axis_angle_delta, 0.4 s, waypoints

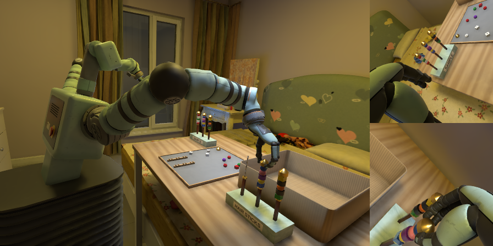R 406 -623 972, -1 0 -100, -28 -96 0, 20, tips 12 23 105, 18 56 106, 3 56 105. L 531 240 1077, 0 0 -100, -77 64 0, 81, tips 13 10 103, 18 -89 104, 3 -90 105. Base. Camera -140 -858 1209, 66 71 -23, 74 -67 5

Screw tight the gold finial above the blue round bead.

right position: -0.1 0.0 0.0; rotation: -0.49 -0.66 -0.57 0.2; gripper: 2.8; thumb: 0.0 -0.5 0.0; index: 0.0 0.5 0.0; middle: 0.0 0.4 0.0
left position: -0.1 0.0 0.1
base: 0.0 0.0 0.0
